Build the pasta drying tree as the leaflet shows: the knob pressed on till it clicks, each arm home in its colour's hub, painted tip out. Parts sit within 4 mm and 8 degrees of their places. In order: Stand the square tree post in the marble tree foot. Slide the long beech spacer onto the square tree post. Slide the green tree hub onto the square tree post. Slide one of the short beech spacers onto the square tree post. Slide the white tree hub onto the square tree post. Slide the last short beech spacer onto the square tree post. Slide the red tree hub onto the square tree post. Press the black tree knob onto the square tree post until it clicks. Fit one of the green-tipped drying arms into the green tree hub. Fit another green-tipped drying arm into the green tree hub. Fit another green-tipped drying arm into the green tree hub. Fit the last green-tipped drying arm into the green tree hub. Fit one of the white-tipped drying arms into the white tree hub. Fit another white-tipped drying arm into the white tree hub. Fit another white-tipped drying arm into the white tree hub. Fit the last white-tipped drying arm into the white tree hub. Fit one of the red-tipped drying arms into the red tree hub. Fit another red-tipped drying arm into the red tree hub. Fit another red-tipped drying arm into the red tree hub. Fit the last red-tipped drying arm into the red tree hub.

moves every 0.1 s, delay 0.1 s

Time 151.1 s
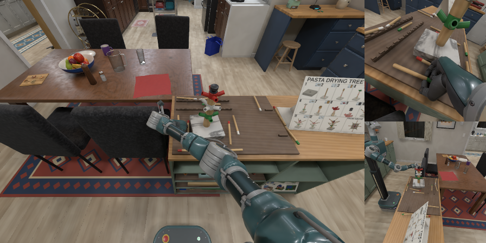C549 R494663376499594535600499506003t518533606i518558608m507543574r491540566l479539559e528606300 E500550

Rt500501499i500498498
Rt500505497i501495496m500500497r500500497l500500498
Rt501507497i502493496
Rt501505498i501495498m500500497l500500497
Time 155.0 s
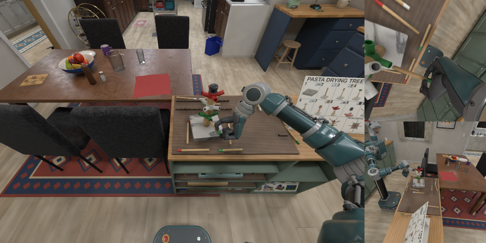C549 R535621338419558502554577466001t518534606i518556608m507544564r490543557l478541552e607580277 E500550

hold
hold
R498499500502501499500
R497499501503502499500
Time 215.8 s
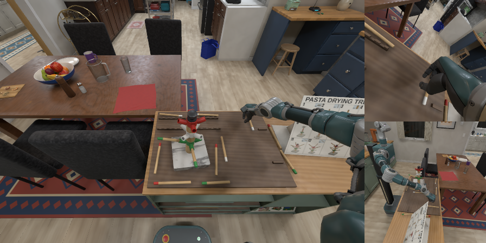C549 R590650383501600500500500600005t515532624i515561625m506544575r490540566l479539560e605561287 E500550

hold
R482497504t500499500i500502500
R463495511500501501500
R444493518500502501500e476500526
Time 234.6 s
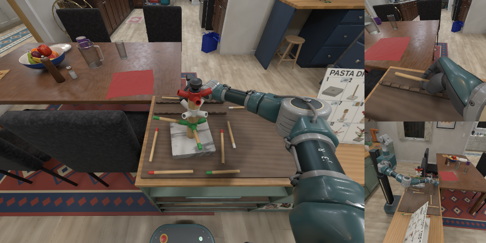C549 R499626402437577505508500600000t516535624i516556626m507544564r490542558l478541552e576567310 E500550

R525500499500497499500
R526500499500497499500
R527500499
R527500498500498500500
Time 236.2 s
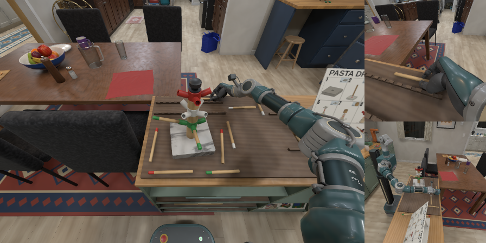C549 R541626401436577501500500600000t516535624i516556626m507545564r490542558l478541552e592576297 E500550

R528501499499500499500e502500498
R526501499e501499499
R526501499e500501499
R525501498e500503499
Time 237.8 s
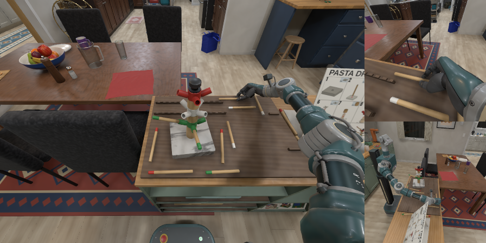C549 R577626401436577500500500600000t517535625i517556626m507545564r490542558l478541552e592576297 E500550

hold
Rt498504499i500496499
Rt499500500i500499500
Rt500499500i500501500
Rt500498500i500502500
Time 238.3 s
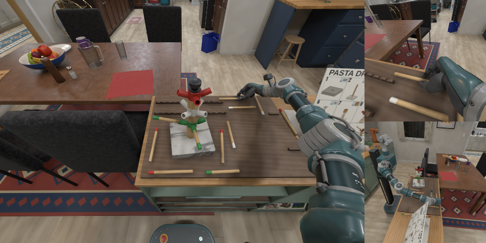C549 R577626401436577500500500600001t517535625i517557626m507545564r490542558l478541552e592576297 E500550

Rt500498500i500503500
Rt499497500i499504500
R498501498t498495500i499507500m500499503r500499503l500499502
Rt497495500i498507500m500499505r500499504l501498503
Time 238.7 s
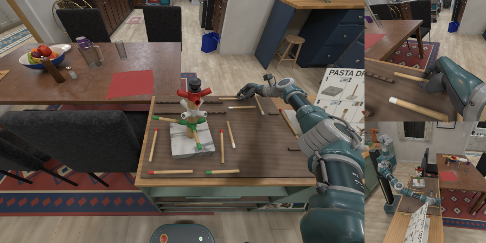C549 R577626401436577500500500600003t518533625i517558626m507545564r490542558l478541552e592576297 E500550

Rt496496500i498507500r500500504l501498503
Rt496497499i498506500r500501503l501498503
R498499498t495497499i498505500m499500502r500500502l501499503
R498496498t497499500i499503501m499500505r500498504l500500504
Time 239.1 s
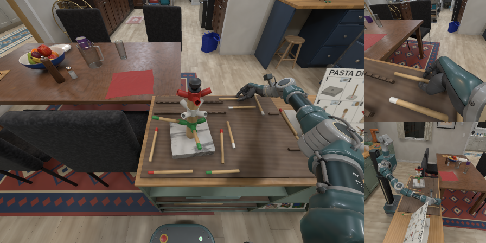C549 R577626401436577500500500600007t517531624i516562625m507543569r490542562l479539556e592576297 E500550

R498489499t499503500i500499500
R498481499t501508499i501493499m500501500r500499500l500501499
R497480499m500500497r500500497
R498488498t500499501i500500501m500500501r500500501l500500501
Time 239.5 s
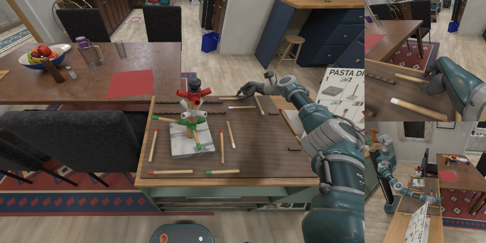C549 R577622401436577500500500600006t515532624i515563625m506543573r490540565l478539559e593574296 E500550

Rt500498501i500501501r500500502l500500502
Rt500496501i500503501m500500502
Ri500501500m500500501
Rt500498500
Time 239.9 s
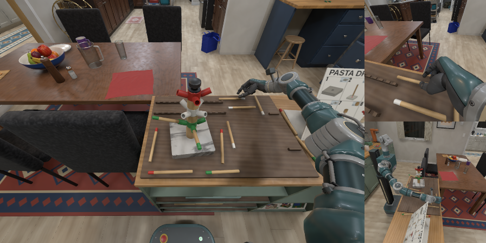C549 R577620401437577500500500600006t515532624i516562625m506543574r490540566l478539559e594573295 E500550

hold
R498498498
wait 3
R502496494500510499500t500501500i500499500
R505494488500519499500e534490470
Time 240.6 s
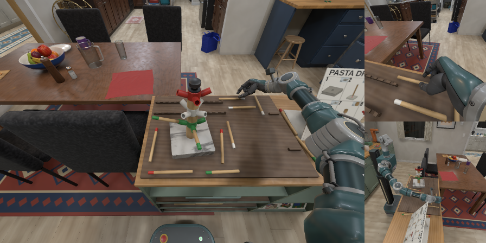C549 R576620401437577500501501600007t515531624i516562625m506543574r490540566l478539559e595573295 E500550

R507493483500523499500e537479465
R504493486500522499500
R501496489499521500500
R500497490499520500500
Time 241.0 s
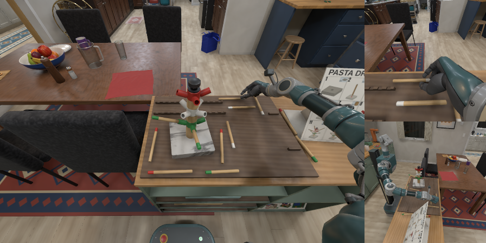C549 R579618397441579519531501595006t515532624i516562625m506543574r490540566l478539560e607566283 E500550

R500497489499520500500e509486489
R500496490499520500500e507495489
R501497490499522500500e505506491
R502497491499523500500e503513492
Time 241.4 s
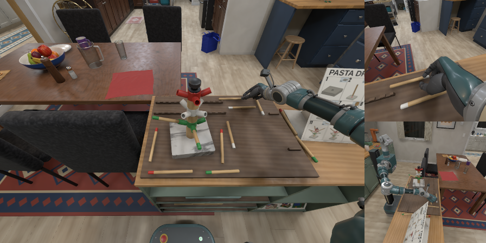C549 R580617393449579533556502583005t515532624i516562625m506543574r490540566l478539560e612560278 E500550

R503497489498528499500
R504496488498533499500
R503494487499537498500
R504494486499539498500
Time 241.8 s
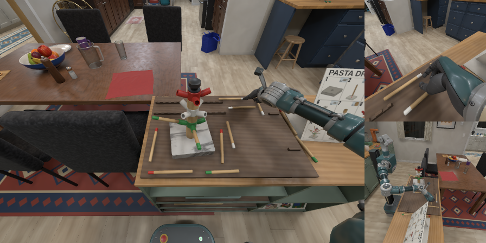C549 R583616390467580549584502554005t515532624i516562625m506543574r490540566l478539560e612564276 E500550

R505494484498539499500e485503522
R506495483498537499500e484501523
R504496487499526499500
R501498493499512499500
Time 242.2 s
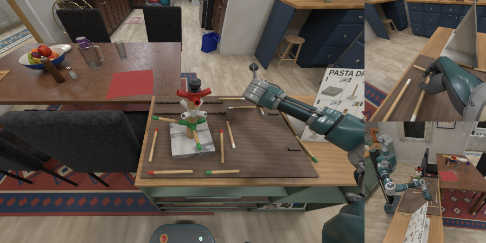C549 R587613384496581558600501505005t515532624i516562625m506543574r490540566l478539560e607566283 E500550

hold
hold
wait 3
R500500500
hold
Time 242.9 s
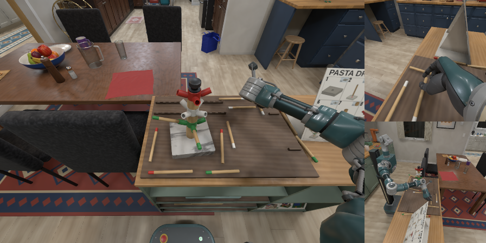C549 R587613383500582558600500500005t515532624i516562625m506543574r490540566l478539560e606566285 E500550

hold
R499500499
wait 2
B500498500
B500492500
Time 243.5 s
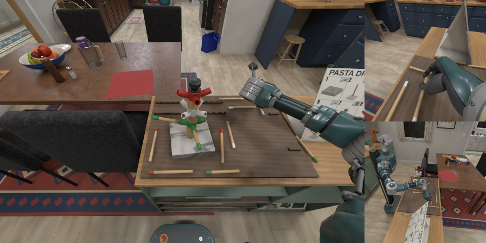C549 R587614383500582558600500500005t515532624i516562625m506543574r490540566l478539560e606566285 E500550

B500481501
B501469501
B501459501
B501453501
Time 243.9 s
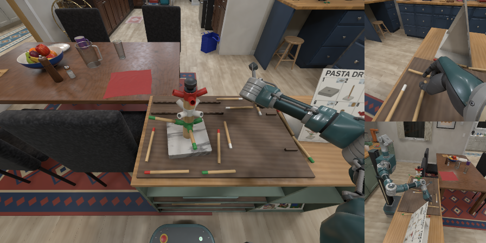C549 R588613383500582558600500500005t515532624i516562625m506543574r490540566l478539560e607566285 E500550

B501451502
B501453502
B501458502
B501466501
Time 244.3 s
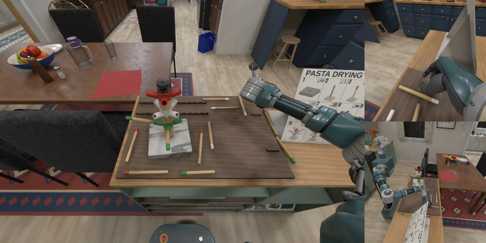C549 R587614383500582558600501500005t515532624i516562625m506543574r490540566l478539560e605566285 E500550

B501475501
B500487500
hold
hold
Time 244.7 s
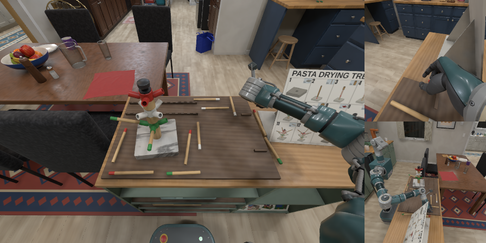C549 R586614383500582558600500500005t515532624i516562625m506543574r490540566l478539560e605566285 E500550

hold
hold
hold
hold
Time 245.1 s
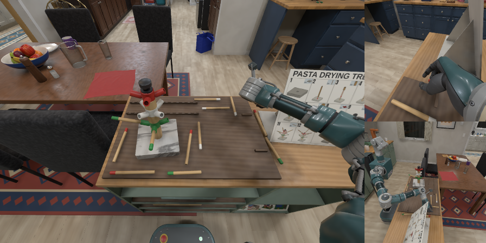C549 R587613383500582558600500500005t515532624i516562625m506543574r490540566l478539560e606566285 E500550

hold
hold
R507509497
R515518495500500499500
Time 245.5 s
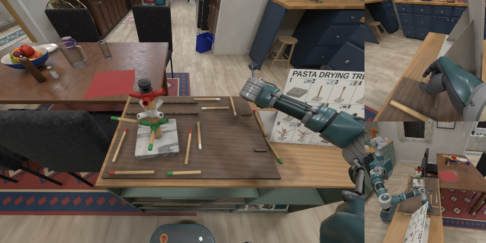C549 R587614383500582558600500500005t515532624i516562625m506543574r490540566l478539560e606566285 E500550

R520522493
R518516493
R511509495
R504502497
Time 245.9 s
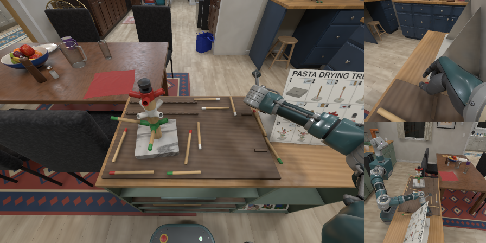C549 R594621381500582557600500500005t515532624i516562625m506543574r490540566l478539560e608568282 E500550

R499499499
hold
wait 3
R498498499
hold
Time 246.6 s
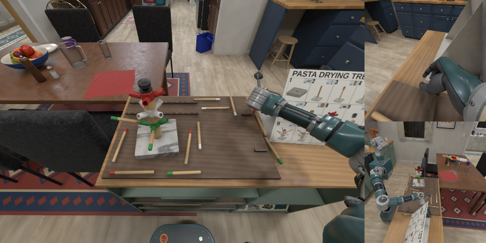C549 R595622381500582557600500500005t515532624i516562625m506543574r490540566l478539560e608568281 E500550

hold
hold
R499505494
R499511490500500499500
R500513491
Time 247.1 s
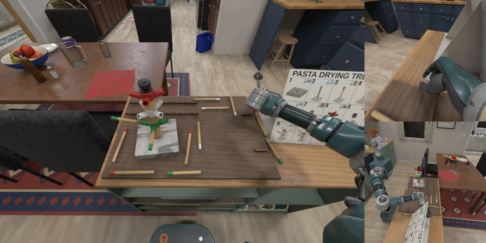C549 R595623380500582557600500500005t515532624i516562625m506543574r490540566l478539560e609568281 E500550

R500510496
R501507499
R501504499
R501502499
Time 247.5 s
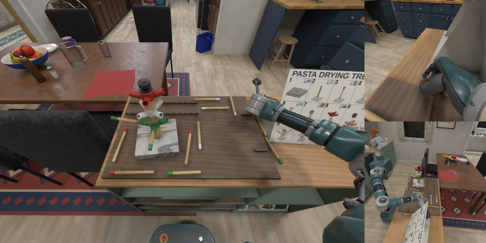C549 R595627378501582557600499500005t515532624i516562625m506543574r490540566l478539560e609570280 E500550

R500501499
hold
R499500499
hold
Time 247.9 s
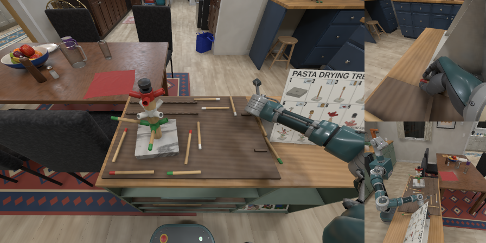C549 R596628378501582557600499500005t515532624i516562625m506543574r490540566l478539560e609570280 E500550

hold
Rt500502500i500498500
Rt500504500i500495500
hold
Rt499504500i500495500
Rt500504500i501495500
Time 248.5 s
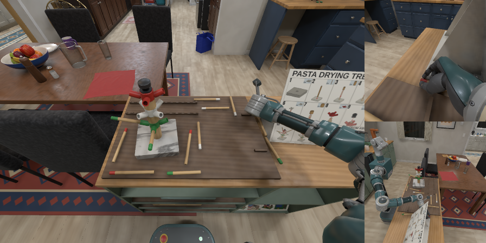C549 R596628378501582557600499500001t515535624i516558626m506543574r490540566l478539560e609570280 E500550

Rt500501499i500498499
Rt501503499i501496498m500500498r500500498l501500498
Rm500500497r500500497
Rt500506499i501495499m500500497l501500497
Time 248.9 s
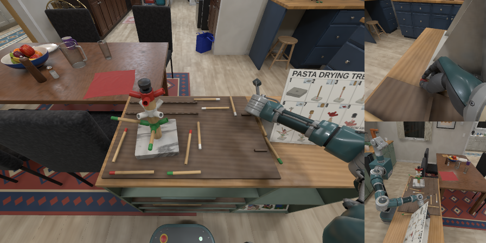C549 R596628378501582557600499500000t515536624i516556625m506543574r490540566l478539559e609570280 E500550

Rm500500497r500500497
Rm500500497r500501498l500501498
Ri501495499r500501498
Rt500505498i501494498m500500498r500501498l500501498
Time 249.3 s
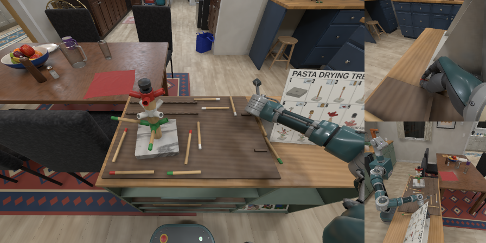C549 R596628378501582557600499500000t516537624i517555626m506543569r490541562l479540556e609570280 E500550

Rt500506498i501493498m500501498r500501498
R499500501t500507498m500501498r500501498l500501498
R499500504500501500500m500500497r500501498
R500500508500502500500m500500498r500501498l500500498
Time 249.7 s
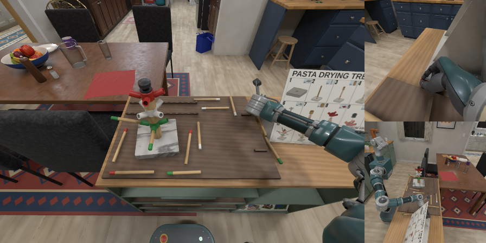C549 R596628379501582557600499500000t516538624i517554626m506544567r490542559l478541554e609570280 E500550

R500502511500503500500t500506498i501494498m500500498e492501511
R500503515500504500500e489500515
R501503517500504500500
R501501518500505500500l500501500
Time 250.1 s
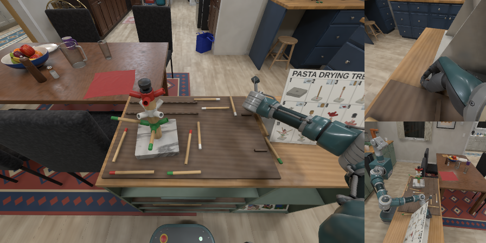C549 R596628384503582557600499495000t516541623i517551625m506544565r490543558l478541552e606571284 E500550

R502499517500506500500
R503499517500507500500
R505499517500507500500i500495498l501500500
R506499516500507500500r500500499
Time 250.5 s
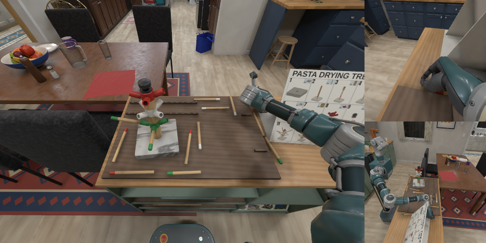C549 R598629391508582557599499487000t516541623i517552625m506544565r490543558l478542552e600572290 E500550

R508499515500509500500
R509500514501510499500t499501500i500498500m500500501r500499500l500500501
R509500514501510499500m500500502r500499502l500499502
R510500513500510499500t500502500
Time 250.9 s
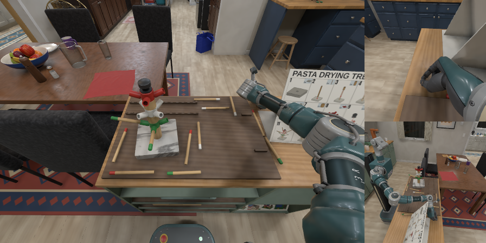C549 R602628397515582556597499475000t516540624i517552625m506544565r490542558l478541552e593573297 E500550

R512501513500511500500t500506498i501494497
R511501512500510500500i501493497m500500499r500500499l500500499
R509501509500508500500r500501499
R505501505500505500500i501494498r500501498l500501499
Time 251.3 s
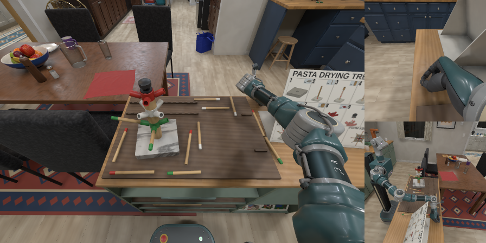C549 R607628403522582553593500462000t516541623i517551625m506544566r490542559l478540553e583574304 E500550

Rt500503499i501496499r499500500l501500500
R501501499t500504498i501495498
R500501499500500499500r499500500l501500500
Ri501495498r500501499
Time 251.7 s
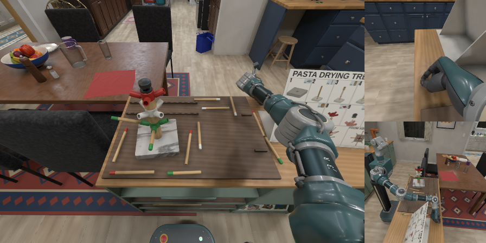C549 R608628404524582552591500459000t516540623i517551625m506544565r490542558l479541553e578574307 E500550

Rm500500499l500501499
R500500498t500504499
Rt499500500i500500499m500500502r500499501l501500501
Rt499493501i499507501m500500506r500500502l501498503
Rt499489501i498512501m500499509r500499505l501498506
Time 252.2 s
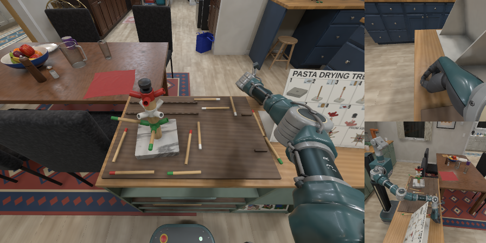C549 R608628404524582552591499459000t516540623i517552625m506544565r490542558l478541552e578574307 E500550

Rt499488501i498511501l500499503
Rt499490501i499509500
Rt499493501i499507501r500500502l500500502
Rr500500502l500500502
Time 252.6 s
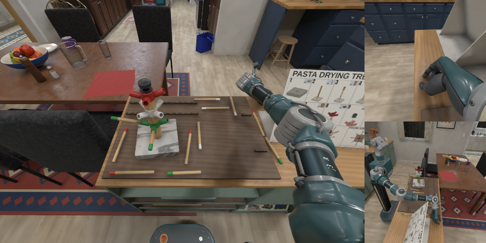C549 R608628404524582552591499459007t516531624i516561625m506543574r490541562l478540557e578574307 E500550

Rt499498501r500499503l500499503
R499497498t499505499i500497499m500500499r500499501l501500500
R499493498t500508498i501494498m500500497r500500497l501500497
R500484499r500500497l501501497
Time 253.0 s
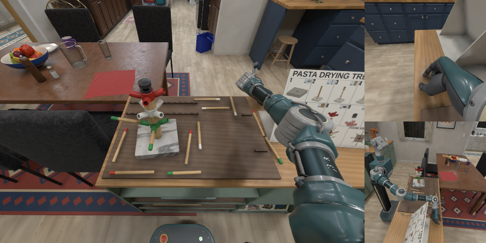C549 R608628404524582552591499459007t515531624i516563625m506543573r490541565l479539559e578574307 E500550

R499479499i500496499m500500497r500500497l501500497
R499483498t500496502i499504502m500500503r500499504l500500503
Rt499497501i499503501m500500503r500499503
Rt499495502i499504501r500500504
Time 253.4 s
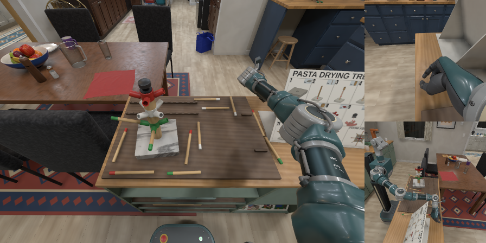C549 R608622404524582552591499459003t516534623i516560625m506543572r490540564l479539558e580571306 E500550

Rl500500501
hold
R496498493498498500500
R491497482494495500500e518495490
R486496471488490500500
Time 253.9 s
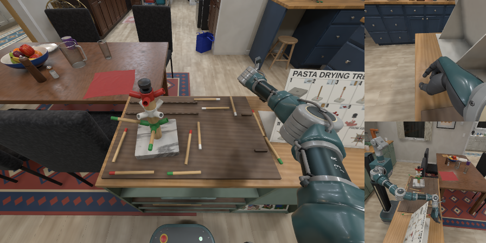C549 R608622403524582552592499460008t515530625i515562625m506543574r490540566l479539560e581571306 E500550

R483495464482486500500
R482495462479483500500
R481495463479483500500
R482496465481485501500
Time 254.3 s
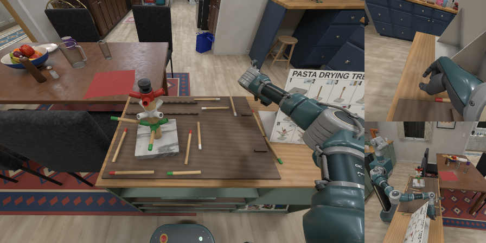C549 R601621390516592536597492477008t515530625i515562625m506543574r490540566l479539560e593568298 E500550

R484497469485488501500e514492489
R489497477490492500500
R494498488
R497499496
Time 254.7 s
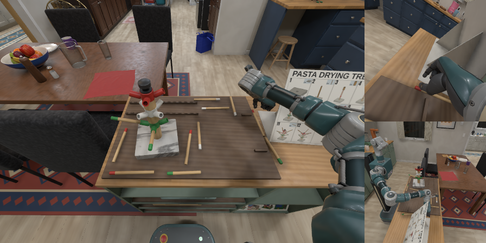C549 R595620377511598519599489496008t515530625i515562625m506543574r490540566l479539560e599565293 E500550

hold
hold
R499506500499500500500
R499512500
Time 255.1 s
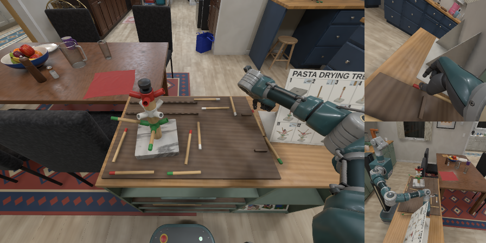C549 R595620376511598518599489497008t515530625i515562625m506543574r490540566l479539560e599565293 E500550

R499515500
R499511499
R502506499
R505502499
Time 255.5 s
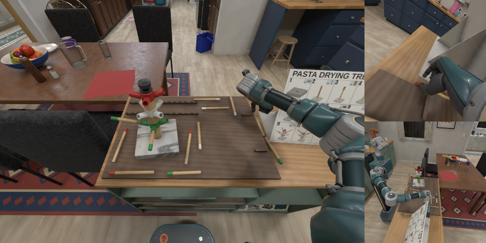C549 R595625377511598516599489497008t515530625i515562625m506543574r490540566l479539560e598567293 E500550

R509501499
R511501499
R513502499t501503499
R512502499
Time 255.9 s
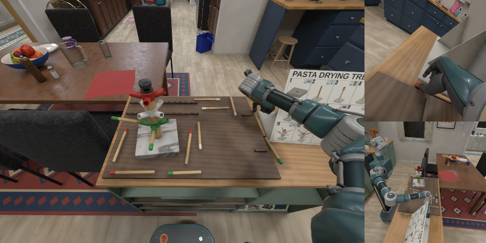C549 R598625377511598517599490497008t514530625i515562625m506543574r490540566l479539560e599567293 E500550

R507497498
R502489498
R496485499t500499500
R492486499
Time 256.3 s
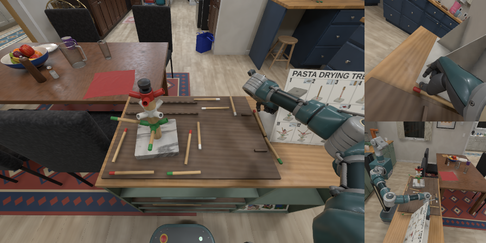C549 R601624377511598517599490497006t515532624i515562625m506543574r490540566l479539560e600567291 E500550

R492491500
hold
hold
hold
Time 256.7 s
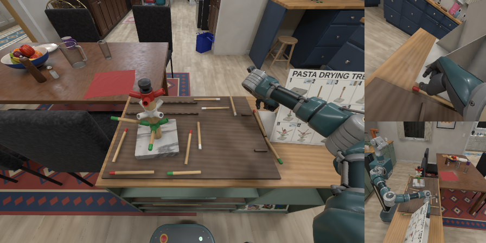C549 R599621377511598517599489497007t515531624i515562625m506543574r490540566l479539560e600566292 E500550

R493503499502500498500
R487508499504500496500
R488511499e495505504
R494510499502500498500e497501503
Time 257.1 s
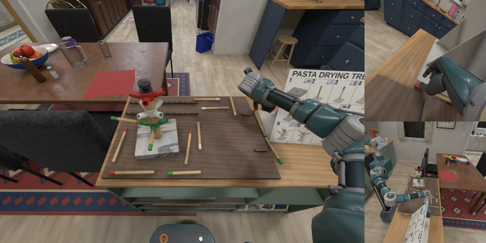C549 R596623377514597520599486497007t515531624i515562625m506543574r490540566l479539560e599567293 E500550

R500507499e498502502
R501505499
R502504499
R502504499
